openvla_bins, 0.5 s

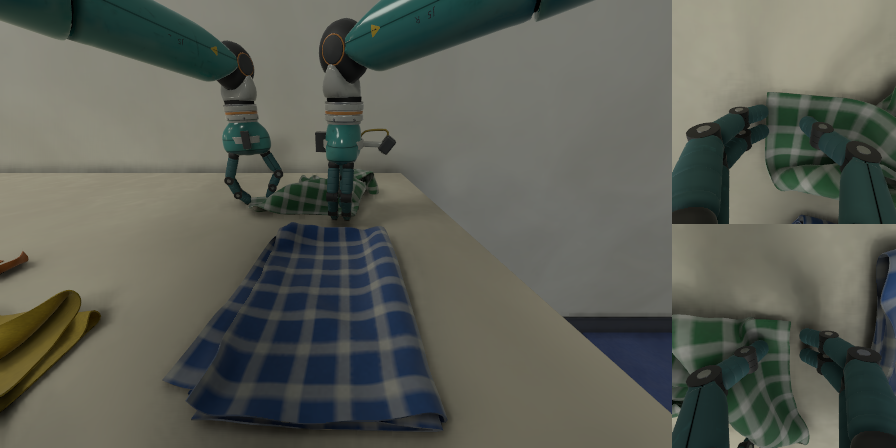R 12 -33 428, 0 86 50, -14 50 -86, 32, tips 0 -25 146, 12 24 147, -12 24 147. L -174 -66 498, 3 89 45, 95 -17 26, 31, tips 0 25 146, 12 -24 147, -12 -23 147. Base. Head 0 26. Camera 975, 0 -90 -44

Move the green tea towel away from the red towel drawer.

129 126 133 128 128 128 22 128 137 128 128 120 128 128 119 128 133 127 130 128 128 128 23 128 119 128 128 136 128 128 135 128 128 128 128 128 128
